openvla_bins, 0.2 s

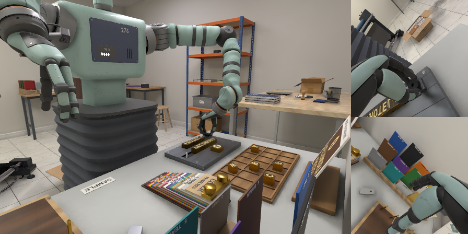R -181 -13 302, 1 98 22, 76 14 -63, 81, tips 13 -10 103, 18 89 104, 3 90 105. L 144 72 884, 0 98 22, 84 11 -53, 16, tips 12 -25 104, 20 -53 105, 4 -54 104. Base. Camera 303, 0 -98 -22

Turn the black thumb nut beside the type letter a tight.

128 128 128 128 128 128 255 128 128 128 128 128 128 128 128 128 128 128 128 128 194 144 3 128 128 128 128 128 128 128 128 128 128 128 128
